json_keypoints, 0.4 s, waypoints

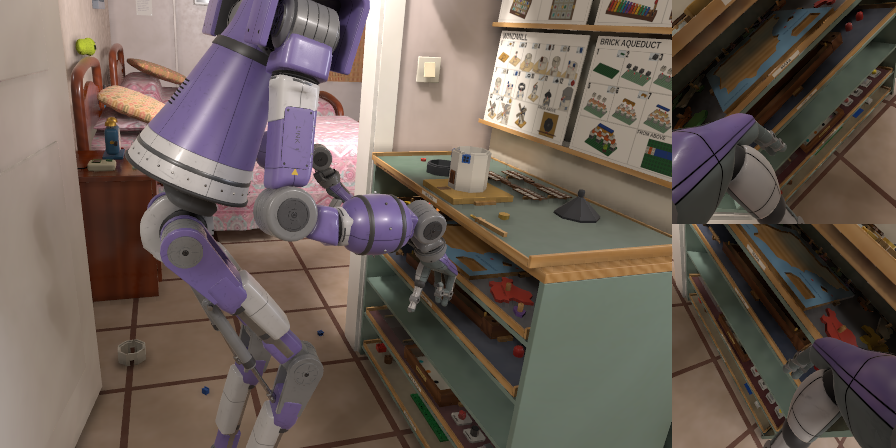R 349 -237 666, -16 -6 -98, 93 34 -17, 96, tips 15 -10 124, 23 105 125, 7 105 126, -10 40 66. L 349 233 667, -16 6 -99, -93 34 17, 96, tips 15 11 123, 23 -100 126, 6 -105 126, -10 -41 66. Base. Camera -294 -1118 1235, 40 85 -35, 91 -40 5
{"right": {"points": [368.7, -229.3, 784.2, 295.7, -256.6, 676.1, 403.0, -217.3, 656.0], "thumb": [14.6, -10.3, 123.6], "index": [23.4, 104.5, 124.7], "middle": [6.7, 104.9, 125.6], "ring": [-9.8, 40.3, 66.3]}, "left": {"points": [368.0, 225.5, 785.8, 295.6, 252.4, 677.2, 403.1, 213.3, 657.8], "thumb": [14.6, 10.6, 123.5], "index": [23.2, -100.1, 126.1], "middle": [6.2, -104.6, 125.6], "ring": [-10.0, -40.6, 66.0]}, "base": [0.0, 0.0, 0.000]}

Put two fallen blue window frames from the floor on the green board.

{"right": {"points": [368.1, -228.8, 784.7, 295.2, -256.0, 676.4, 402.5, -216.8, 656.5], "thumb": [14.6, -9.9, 123.9], "middle": [6.7, 104.5, 125.7]}, "left": {"thumb": [14.6, 10.7, 123.8], "index": [23.5, -103.9, 125.3], "middle": [6.1, -104.1, 125.6], "ring": [-10.0, -40.6, 65.6]}, "base": [-9.6, 13.1, 0.207]}
